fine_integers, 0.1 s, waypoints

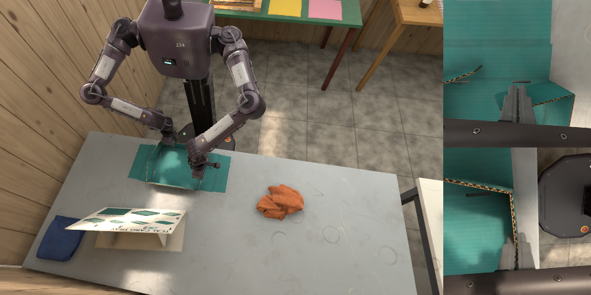R 322 -62 39, 4 0 -100, -100 0 -4, 2. L 486 146 72, 0 0 -100, 100 -9 0, 1. Base. Camera 924 356 1231, -46 -10 -88, -17 99 -3
32178,-6200,3907,-22051,22025,-404,208,48590,14620,7194,23207,21141,30,82,0,0,0

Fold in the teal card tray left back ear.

32119,-6169,3947,-22065,22010,-373,0,48181,18407,8824,25243,18295,-716,541,23,-1,0
